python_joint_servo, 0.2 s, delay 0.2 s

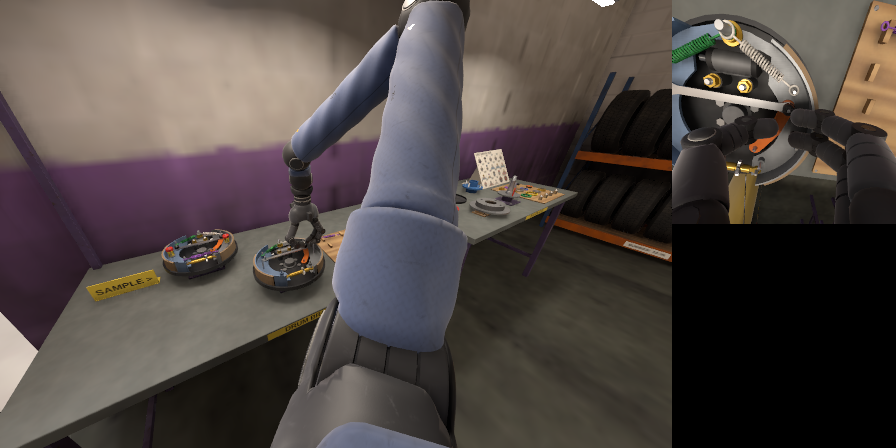R joints 10 136 -46 117 -42 27 -125, 367 -785 106, 0 0 -100, -63 -78 0, 12, tips 0 -18 159, 15 17 160, -15 16 160. Torso joints 599. Base. Head -76 27. Camera 75 -98 576, 22 -86 -46, -97 -24 0
arm.servo_j([0.167, 2.374, -0.800, 2.044, -0.741, 0.474, -2.188])
arm.gripper.move(0.012)
arm.move_thumb(0.000, -0.018, 0.159)
arm.move_index(0.015, 0.017, 0.160)
arm.move_middle(-0.015, 0.016, 0.160)
torso.move(0.599)
base.move(0.000, 0.000, 0.000)
head.move(-1.324, 0.468)

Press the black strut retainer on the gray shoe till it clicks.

arm.servo_j([0.168, 2.369, -0.804, 2.047, -0.738, 0.466, -2.186])
arm.move_thumb(0.000, -0.019, 0.159)
